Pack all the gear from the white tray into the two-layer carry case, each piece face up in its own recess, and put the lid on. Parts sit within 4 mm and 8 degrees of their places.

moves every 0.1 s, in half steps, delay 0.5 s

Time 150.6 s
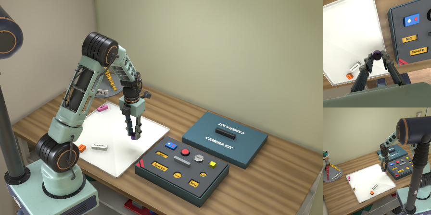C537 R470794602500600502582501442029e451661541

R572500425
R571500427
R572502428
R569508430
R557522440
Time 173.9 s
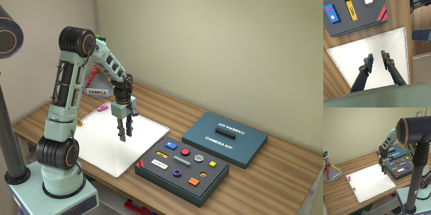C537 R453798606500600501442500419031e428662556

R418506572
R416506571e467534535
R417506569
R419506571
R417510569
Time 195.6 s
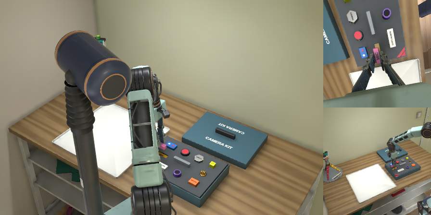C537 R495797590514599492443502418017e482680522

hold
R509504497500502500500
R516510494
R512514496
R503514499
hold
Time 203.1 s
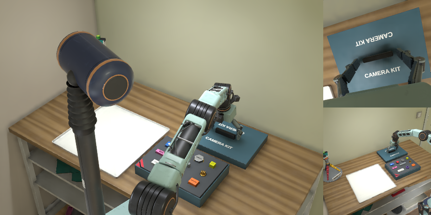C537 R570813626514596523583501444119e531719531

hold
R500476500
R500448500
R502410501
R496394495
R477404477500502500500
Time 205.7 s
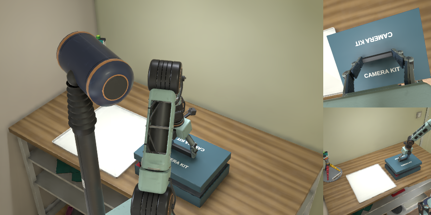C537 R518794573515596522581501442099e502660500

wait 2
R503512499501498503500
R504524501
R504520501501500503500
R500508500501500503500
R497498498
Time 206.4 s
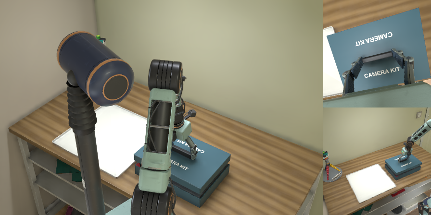C537 R518794573515596522581501442099e502661500

R494496498
R494498498501500498500
R497500498
R497502498501500496500
R498504499
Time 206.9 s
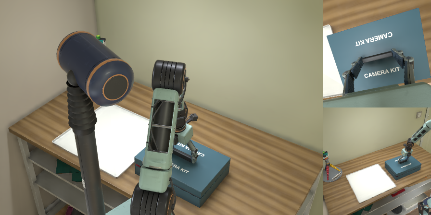C537 R518799573512597522582503443099e504663503

R498502499501500498500
R503500499501500498500
hold
R500498500
R500498500
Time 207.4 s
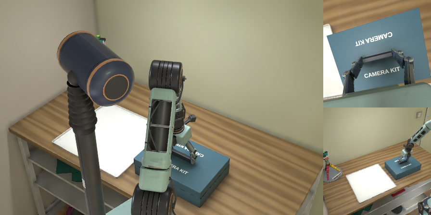C537 R517800573515596523582501442099e501663504

hold
hold
R500496500
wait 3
R500500500500500500516
hold
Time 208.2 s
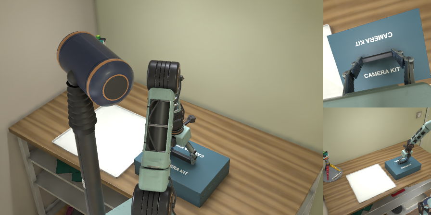C537 R517801573515596523582501443099e501664505

hold
hold
R499492497
R498472499
R500448500
R502428501
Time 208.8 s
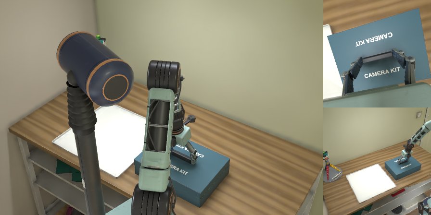C537 R517801573515596523582501442113e501664505

R499418502
R500422500
R500434500
R500448500
R499468502
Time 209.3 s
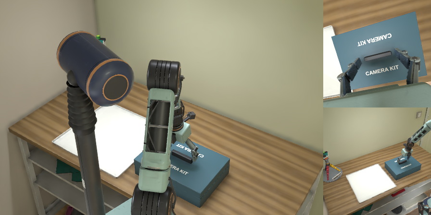C537 R518793573515596523582501442115e501659498

R499486502
hold
hold
hold
hold
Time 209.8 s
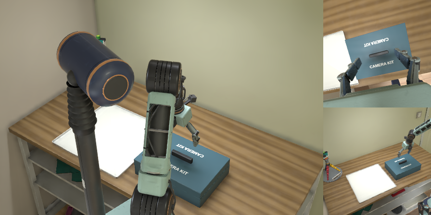C537 R517774572516596523582501443115e501653488

hold
hold
hold
hold
hold
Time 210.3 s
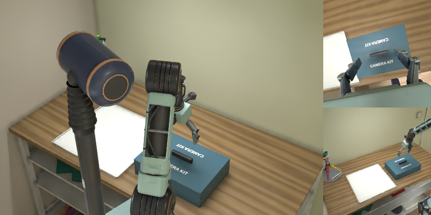C537 R517774573516596523582501442115e501653487

hold
hold
hold
hold
hold
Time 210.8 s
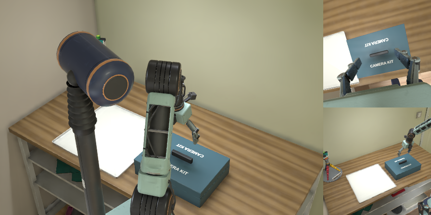C537 R517774573516596523582501442115e501653487

done
